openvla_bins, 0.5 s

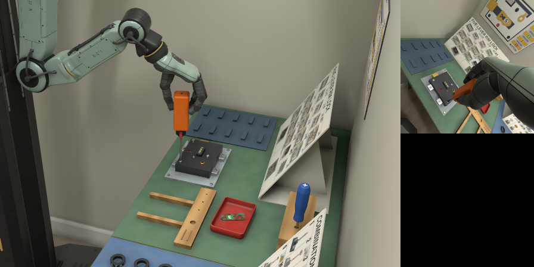R -52 -80 1440, -4 87 49, 99 -2 12, 35, tips 20 29 149, 28 83 150, 5 83 150, -17 79 145. Base. Camera 899, 4 -86 -52

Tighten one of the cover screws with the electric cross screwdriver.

128 133 130 128 128 128 44 127 127 129 128 128 128 128 128 128 128 128 128 128 128 128
